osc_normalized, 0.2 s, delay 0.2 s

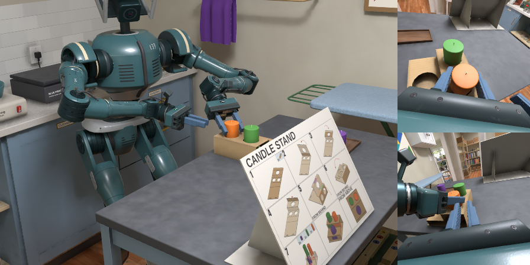R 480 24 932, 87 47 -13, 47 -88 0, 15. L 546 97 910, 83 -20 -52, -24 -97 -1, 51. Camera 1744 -941 1498, -75 56 -35, 61 80 -3

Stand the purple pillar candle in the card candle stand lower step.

[0.000, 0.000, 0.000, 0.000, 0.000, 0.000, 0.72, -0.020, 0.000, 0.037, 0.000, 0.000, 0.000, -0.12]
